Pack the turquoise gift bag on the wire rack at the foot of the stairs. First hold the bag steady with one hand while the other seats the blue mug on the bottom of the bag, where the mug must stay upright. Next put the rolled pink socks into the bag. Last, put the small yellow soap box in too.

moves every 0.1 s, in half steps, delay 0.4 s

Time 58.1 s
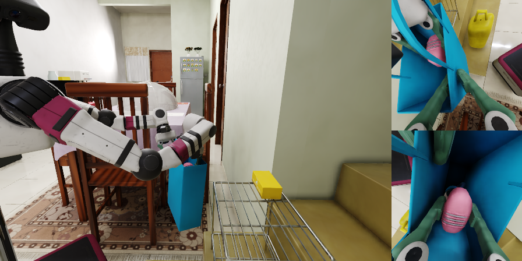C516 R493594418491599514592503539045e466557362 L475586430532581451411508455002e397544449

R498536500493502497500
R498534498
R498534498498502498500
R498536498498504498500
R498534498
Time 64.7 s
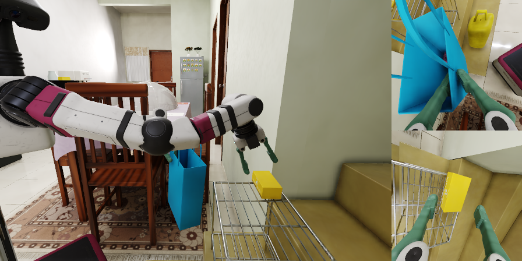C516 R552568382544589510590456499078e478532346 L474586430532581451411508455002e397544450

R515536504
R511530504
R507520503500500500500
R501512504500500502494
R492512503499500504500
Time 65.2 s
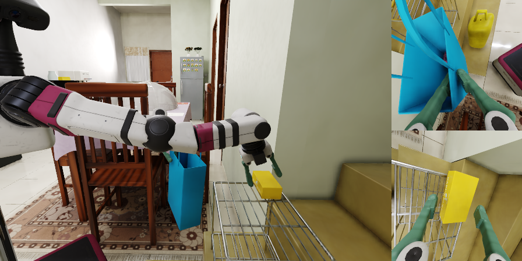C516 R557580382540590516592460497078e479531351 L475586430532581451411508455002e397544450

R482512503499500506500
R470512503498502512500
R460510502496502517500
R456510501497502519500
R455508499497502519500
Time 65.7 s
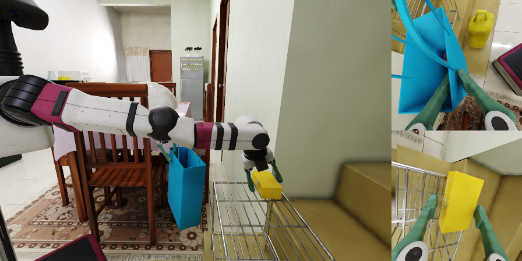C516 R557584383537591516593462498072e479529355 L474586430532581451411508455002e397544450

R455508499495500521500
R454506501495500523497
R456504503495502523500
R460502500495502521500
R468500501496500517500
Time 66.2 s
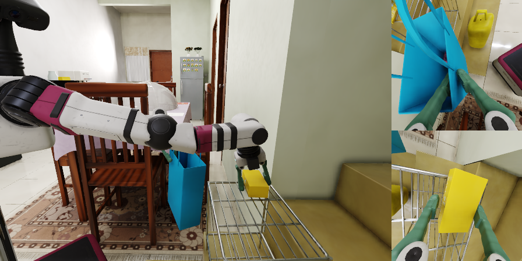C516 R548586383525596513597475497072e479532353 L474586430532581451411508455002e397544450

R480498501500500512497
R490498502
hold
hold
R498498498500500500477
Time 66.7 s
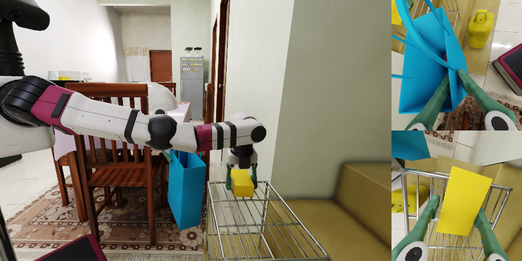C516 R537587383506599509600494497069e479532355 L474586430532581451411508455002e397544450

hold
hold
hold
hold
hold
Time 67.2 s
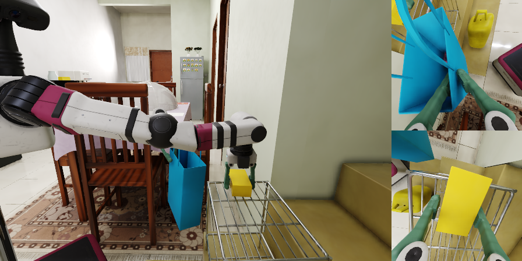C516 R536587384504600509600497497065e479531355 L474586430532581451411508455002e397544450

hold
R500490500
R500480500
R498464498
R496454499
R498460498
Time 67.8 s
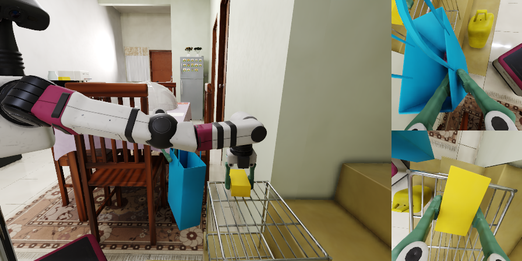C516 R536587383503600509600497497059e479531355 L474586430532581451411508455002e397544450

R498474498
R498486498
hold
hold
R492498499
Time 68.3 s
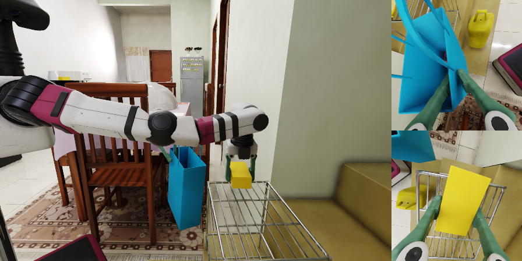C516 R536579383504600509600497497059e480529353 L474586430532581451411508455002e397544450

R484498498
R469498495
R452500489498500502500
R433502488
R419502486499498504500
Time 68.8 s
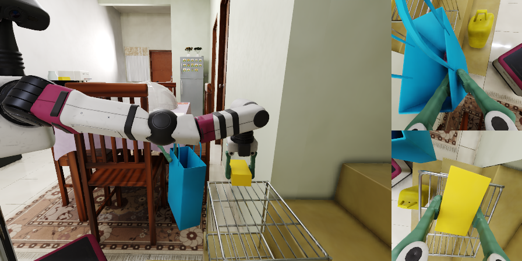C516 R535577383504600509600497497059e479529352 L474586430532581451411508455002e397544450

R408504484
R407506484499498506500
R409512486
R417520488499498506500
R436532494
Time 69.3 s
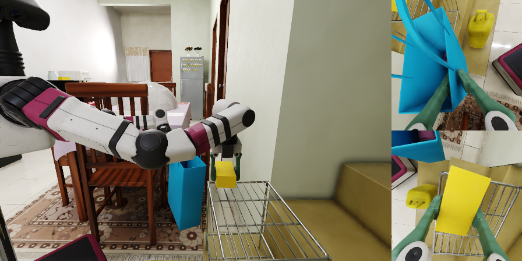C516 R521578380504600507600497498059e475538339 L474586430532581451411508455002e397544450

R457540498
R478544501
R494544501
R506532499
R512520500
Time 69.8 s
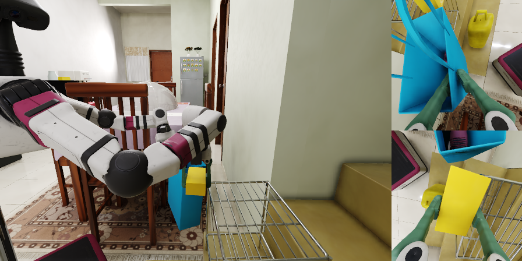C516 R499583377501600506600499499059e468544325 L474586430532581451411508455002e397544450

R516510500
R518502499
R520500499
R522500499
R518500499
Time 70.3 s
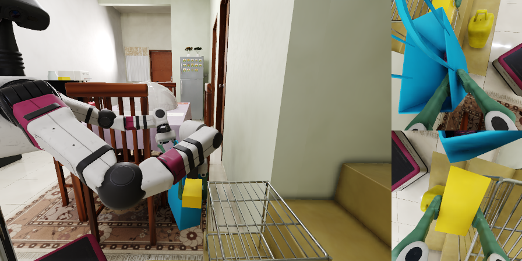C516 R498593377499600506600501499059e465550325 L474586430532581451411508455002e397544450

R512498500
R502492500
R494482499
R490464500
R492448501
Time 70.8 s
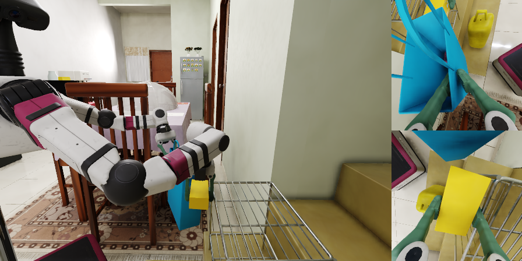C516 R503594377499600506600501500059e467550328 L474586430532581451411508455002e397544450

R498436500
R500434500
R500448498
R500464498
R500482500
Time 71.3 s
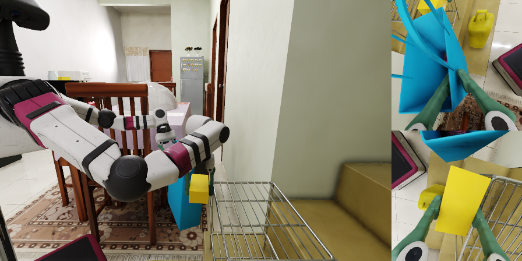C516 R503587377500600506600500499059e468546327 L474586430532581451411508455002e397544450

hold
hold
hold
hold
R498494500 L500492500
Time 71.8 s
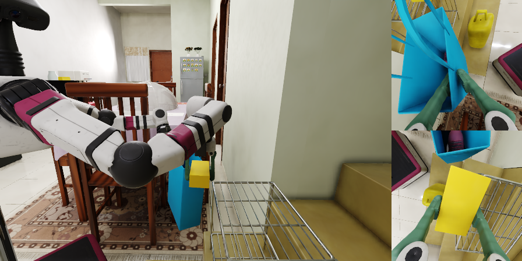C516 R503575377500600506600500499059e471540327 L474586430532581451411508455002e397544450

R500486500e500488502 L500484500e498492500
R500476500e500478500 L500476500e498480500
R498470498e500470500 L498468500e498474500
R498464498e500464500 L498462500e498468500
R498456500e500458500 L498454500e498462500
R498448500e502454502 L500448500e498460502
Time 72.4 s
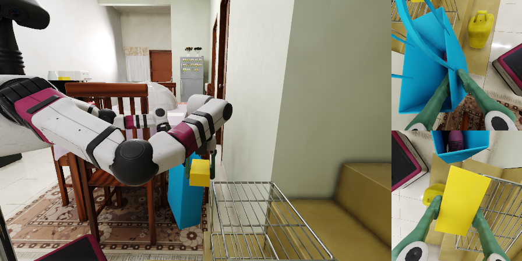C516 R503573377500600506600500499059e471539327 L475584430532581451411508455002e397543450

R498444500e502454502 L500444500e498462502
R498452500e502458502 L498450500e498464502
R498458500e500460500 L498456500e498464500
R498460500e500460500 L500458500e498462500
R498458500e500460500 L500456500e498462500
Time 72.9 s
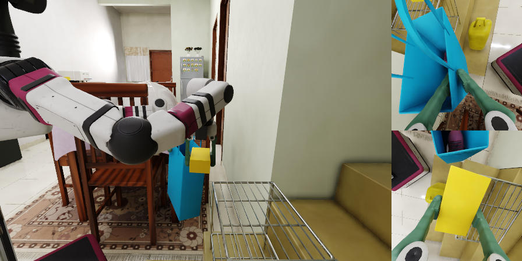C516 R503562377500600506600500499059e471528327 L475573430532581451411508455002e397533450

R498456500e500458500 L500454500e498462500
R498458498e500460500 L498456500e498462500
R498456498e500458500 L498456500e498462500
R500454500e500458502 L498454500e498462500
R500456500e500458502 L500454500e498462500
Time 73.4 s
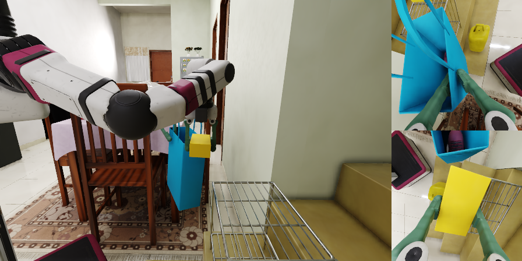C516 R503550377500600506600500499059e472516327 L475561430532581451411508455002e397521450

R498460500e500462500 L500458500e498462500
R498458500e500460500 L500456500e498462500
R498458500e500460500 L498454500e498462500
R498456498e500458500 L498454500e498462500
R498456498e500458500 L498454500e498462500
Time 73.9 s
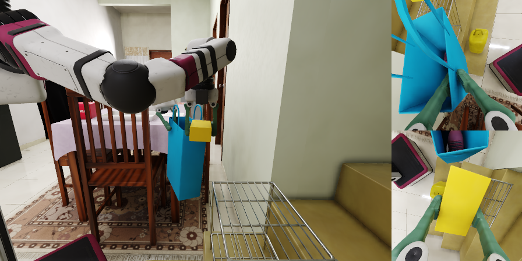C516 R503538377500600506600500499059e472505327 L475549430532581451411508455002e397510450

R498456500e500458500 L500454500e498462500
R498458500e500460502 L500458500e498462500
R498460500e500460500 L498458500e498464500
R498456500e500458500 L498454500e498462500
R498454498e500458500 L498452498e498460500
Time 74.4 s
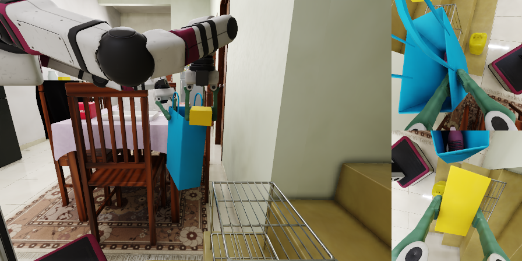C516 R503526377500600506600500499059e472491327 L475537430532581451411508455002e397496450

R498456498e500458500 L498454500e498460500
R498456500e500458500 L498454500e498460500
R498454500e500456502 L500452500e498460502
R498456500e500458500 L500454500e498460500
R498460500e500460500 L498460500e498462500
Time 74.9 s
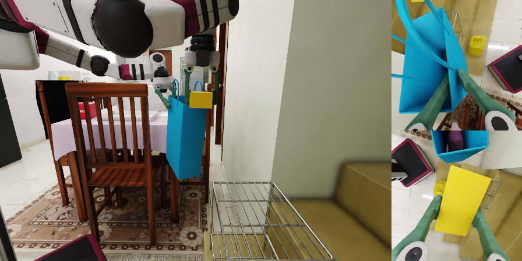C516 R503515377500600506600500499059e472482327 L475526430532581451411508455002e397487450

R498468498e498464500 L498466500e498462500
R498476498e498474500 L498474500e498472500
R498484500e500484500 L498482500e498486500
R498490500 L500490500
hold
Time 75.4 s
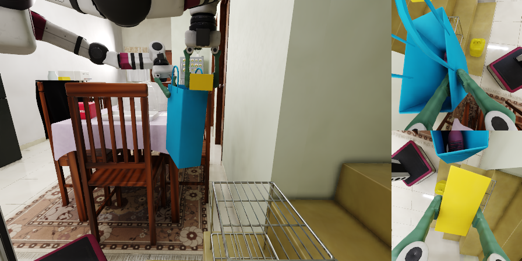C516 R503504377500600506600500499059e472470327 L475515430532581451411508455002e397475450

L500494500
hold
hold
R498494502502496502500
R499490508507492505500
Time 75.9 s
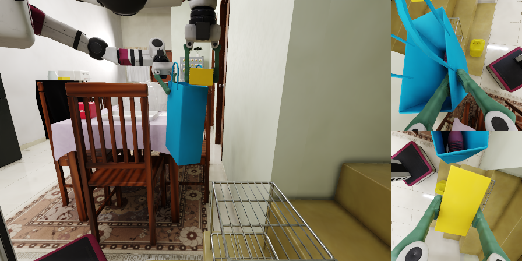C516 R503502377500600506600500499059e471466327 L475513430532581451411508455002e397470450

R500486514513486508500
R503480520518482509500
R504474524522480511500
R504472524526478510500
R506470523528478508500
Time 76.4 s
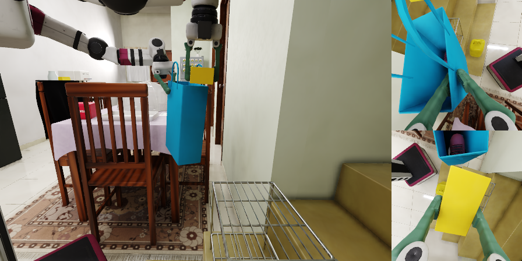C516 R503501378496599510600503504059e472466328 L475513430532581451411508455002e397470450

R508468523528478508500
R508466525527480504500
R505468530527484502500
R494474541520488501500
R482482555512492500500
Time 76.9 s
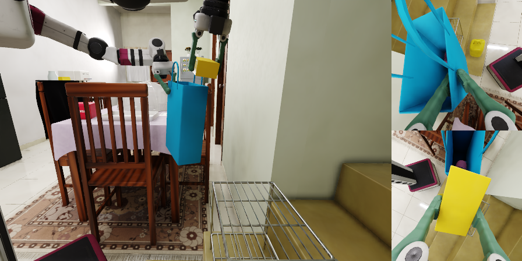C516 R505494384483594530596510526059e473463330 L475513430532581451411508455002e397470450

R472490569504496499500
R467498576498500498500
R466508570495500497500
R471518559495500497500 L498496500
R476532544496500499500
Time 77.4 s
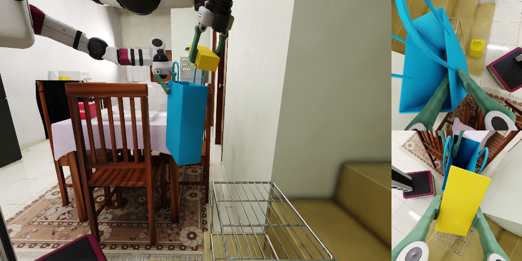C516 R504487396476587544592506539059e475463336 L475513430532581451411508455002e397470450

R481542533496500499500
R484546525495500497500
R487546518
R486548514498498498500
R486548512
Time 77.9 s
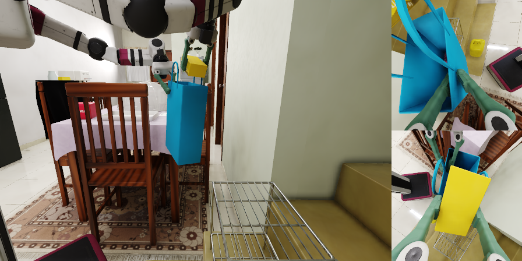C516 R496493413478589539592506539059e475470349 L474513430532581451411508455002e397470450

R489548508496498501500
R490546503496500499500
R492540503493500497500
R492538503491500495500
R494534501487500494500
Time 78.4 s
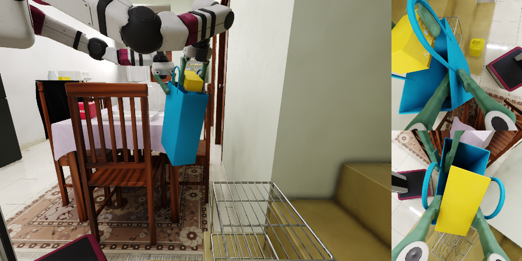C516 R494506417480591537592505539059e471477353 L474513430531582452411507455003e397470450

R494530501485500492500
R496524501485500492500
R498522500487500492500
R498520502487502492500
R496516503
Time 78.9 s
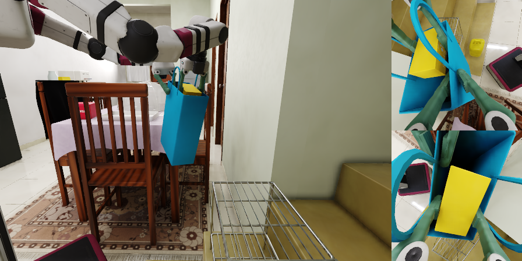C516 R493516418482594528592506539059e468482356 L475513430532581451411508455003e397470449

R496508503495502495500
hold
hold
hold
hold
